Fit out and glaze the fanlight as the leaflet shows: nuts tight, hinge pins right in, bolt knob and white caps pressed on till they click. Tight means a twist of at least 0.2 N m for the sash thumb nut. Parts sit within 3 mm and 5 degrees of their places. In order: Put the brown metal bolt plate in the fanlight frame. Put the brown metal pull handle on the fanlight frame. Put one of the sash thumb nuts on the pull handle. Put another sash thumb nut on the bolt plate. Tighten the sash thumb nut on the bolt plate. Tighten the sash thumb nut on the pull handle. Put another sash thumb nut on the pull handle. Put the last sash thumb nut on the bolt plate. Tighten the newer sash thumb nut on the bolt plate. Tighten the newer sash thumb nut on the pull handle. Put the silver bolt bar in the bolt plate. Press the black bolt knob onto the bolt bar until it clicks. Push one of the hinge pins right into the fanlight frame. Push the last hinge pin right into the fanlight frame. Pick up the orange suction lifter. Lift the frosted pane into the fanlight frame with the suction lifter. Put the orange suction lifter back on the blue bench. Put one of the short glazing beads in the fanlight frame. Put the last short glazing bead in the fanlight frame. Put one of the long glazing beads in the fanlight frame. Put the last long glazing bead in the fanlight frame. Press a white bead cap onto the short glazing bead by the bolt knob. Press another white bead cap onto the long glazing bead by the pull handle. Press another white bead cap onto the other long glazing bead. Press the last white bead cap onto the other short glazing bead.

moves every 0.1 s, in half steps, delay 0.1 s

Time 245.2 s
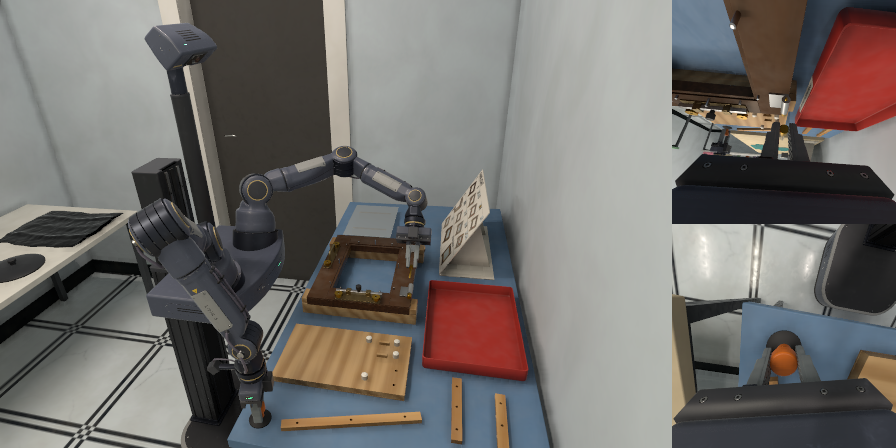C527 R443725435500600500497500600032e411595437 L552695545484570431597500478012e502632632

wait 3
R498478502
R498454502
R498428502
R498408502
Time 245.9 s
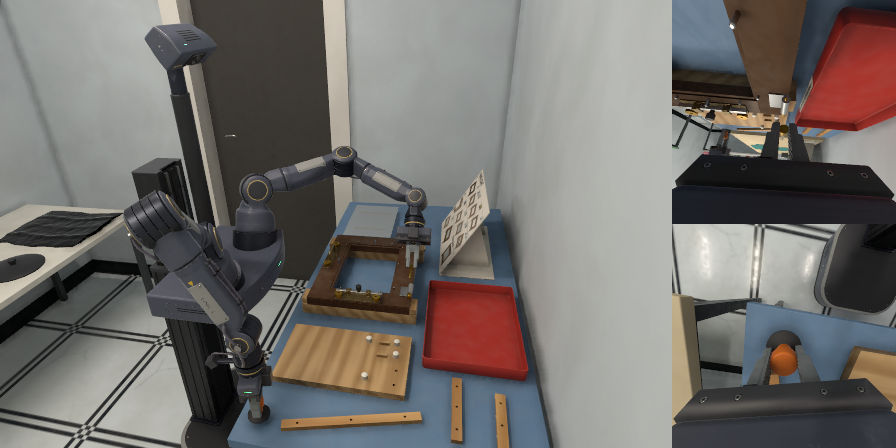C527 R443717435500600500497500600032e406589442 L552695545484570431597500477012e502632632

R498400502
R500406502
R500422502
R500446502
